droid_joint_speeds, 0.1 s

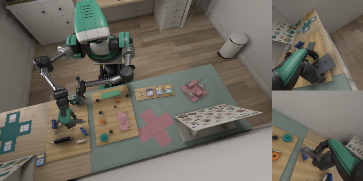R joints 125 31 -99 75 79 -71 49, 688 -135 180, 4 -1 -100, 100 -5 4, 24, tips 15 27 124, 23 66 125, 6 66 125, -10 43 56, -22 42 51. L joints 103 6 -90 86 79 -55 19, 478 -200 26, 0 1 -100, -41 91 0, 69, tips 15 -5 125, 23 -89 125, 7 -89 126, -10 -40 66, -21 -39 60. Torso joints 171. Base. Camera 887 297 1021, -43 -2 -90, 3 100 -4

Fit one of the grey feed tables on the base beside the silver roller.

[0.00, 0.00, 0.00, -0.01, 0.00, 0.00, -0.01, 0.90, 0.000, 0.000, 0.000, 0.000, 0.000, 0.000, 0.000, 0.000, 0.000, 0.000, 0.000, 0.000, 0.000, 0.000, 0.000, -0.02, 0.00, -0.01, -0.01, -0.01, 0.01, -0.01, 0.28, 0.000, 0.000, 0.000, 0.000, 0.000, 0.000, 0.000, 0.000, 0.000, 0.000, 0.000, 0.000, 0.000, 0.000, 0.000, 0.000, 0.000, 0.000, 0.00]
